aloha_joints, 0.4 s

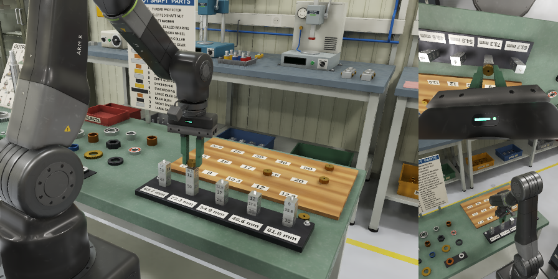R joints 3 24 108 0 48 166, 418 -85 97, 0 0 -100, -19 98 0, 23. Torso joints 381. Base. Camera -263 -513 468, 81 45 -37, 50 -87 2
[0.056, 0.426, 1.889, 0.001, 0.829, 2.891, 0.21, 0.381, 0.000, 0.000, 0.000]

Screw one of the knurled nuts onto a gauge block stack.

[0.057, 0.428, 1.888, 0.001, 0.830, 2.891, 0.35, 0.381, 0.000, 0.000, 0.000]
